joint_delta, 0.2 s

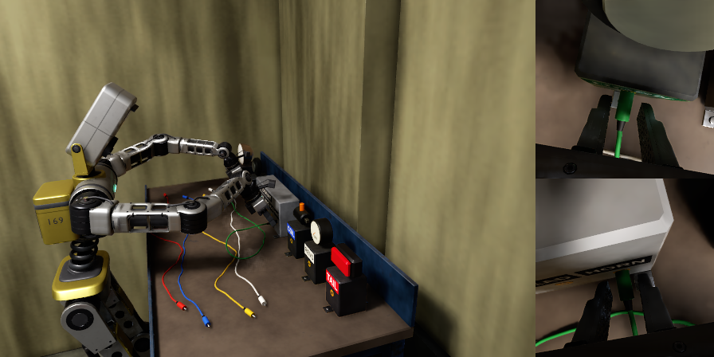R joints 84 16 -81 67 -122 75 -128, 645 -79 60, 51 0 -86, 0 -100 0, 28. L joints 102 41 -111 64 -86 59 -155, 646 316 60, 42 0 -91, 0 -100 0, 28. Torso joints 442. Base. Camera 256 -1379 699, 27 91 -33, 95 -30 -4

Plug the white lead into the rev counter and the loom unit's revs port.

R501501500503500501502500 L501501500502500501501500 B500500500
